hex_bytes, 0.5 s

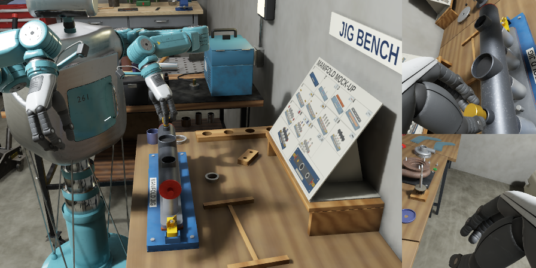R -284 375 776, 37 93 -9, -24 0 -97, 29, tips 16 25 125, 22 69 125, 4 69 125. L -117 510 1199, 11 99 7, -58 1 82, 16, tips 15 -31 124, 21 -62 125, 4 -64 125. Base. Camera 713, 0 43 90, 100 1 0

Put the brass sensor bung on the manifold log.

800800800800800800B4280080080080080080080080080080F7FB88A800800800FB2800800800800800800800800800800800800
